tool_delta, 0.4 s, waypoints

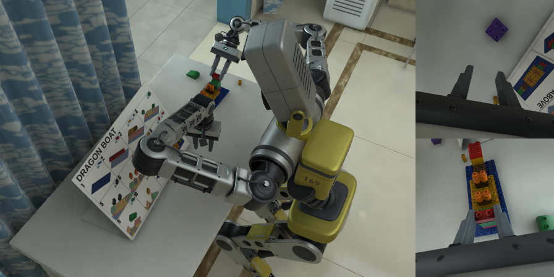R 29 1189 1237, -40 67 -63, -85 0 53, 31. L -21 1193 891, 0 100 0, -98 0 21, 40. Base. Camera 1274, 0 79 61, 100 0 0

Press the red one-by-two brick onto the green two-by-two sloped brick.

R496500503500500500469 B500500500
